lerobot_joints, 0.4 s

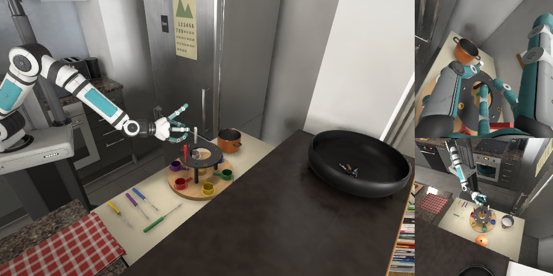R joints -60 36 103 133 40 -49, 324 709 252, 0 96 -29, 98 -5 -18, 36, tips 0 -26 147, 110 -35 132, 16 21 147, -15 21 147, -112 -37 130. Torso joints 673. Base. Camera 1188 374 809, -74 39 -55, 47 88 0
{"j1.pos": -60.5, "j2.pos": 35.9, "j3.pos": 102.7, "j4.pos": 132.7, "j5.pos": 40.1, "j6.pos": -48.8, "grip.pos": 23, "thumb_x.pos": 0.0, "thumb_y.pos": -26.2, "thumb_z.pos": 146.8, "index_x.pos": 110.1, "index_y.pos": -35.4, "index_z.pos": 131.8, "middle_x.pos": 15.6, "middle_y.pos": 21.4, "middle_z.pos": 146.6, "ring_x.pos": -15.2, "ring_y.pos": 20.8, "ring_z.pos": 146.6, "little_x.pos": -112.4, "little_y.pos": -36.7, "little_z.pos": 129.5, "t1.pos": 672.6, "forward.pos": 0.0, "left.pos": 0.0, "turn_left.pos": 0.0}

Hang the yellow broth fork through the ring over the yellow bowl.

{"j1.pos": -55.8, "j2.pos": 26.3, "j3.pos": 110.4, "j4.pos": 99.0, "j5.pos": 26.8, "j6.pos": -7.6, "grip.pos": 23, "thumb_x.pos": 0.0, "thumb_y.pos": -26.0, "thumb_z.pos": 146.8, "index_x.pos": 113.4, "index_y.pos": -36.6, "index_z.pos": 128.5, "middle_x.pos": 15.6, "middle_y.pos": 21.2, "middle_z.pos": 146.6, "ring_x.pos": -15.2, "ring_y.pos": 21.0, "ring_z.pos": 146.7, "little_x.pos": -113.1, "little_y.pos": -36.7, "little_z.pos": 128.8, "t1.pos": 672.6, "forward.pos": 0.0, "left.pos": 0.1, "turn_left.pos": 0.0}
